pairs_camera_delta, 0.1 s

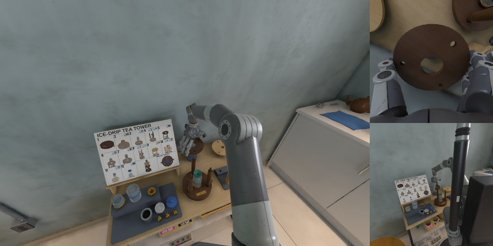R 51 157 932, -1 82 58, -67 42 -61, 152, tips 0 -98 173, 30 93 176, 0 98 173, -30 92 177. Base. Camera 810, 0 -81 -58

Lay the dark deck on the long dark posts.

position x=+4 y=-31 z=-29 rotation rx=+0.0 ry=+5.7 rz=+4.1 thumb thumb_x=+0 thumb_y=+19 thumb_z=+8 index index_x=+0 index_y=-10 index_z=+4 middle middle_x=+0 middle_y=-11 middle_z=+5 ring ring_x=+0 ring_y=-7 ring_z=+3 | base forward=+0 left=+0 turn_left=+0.0
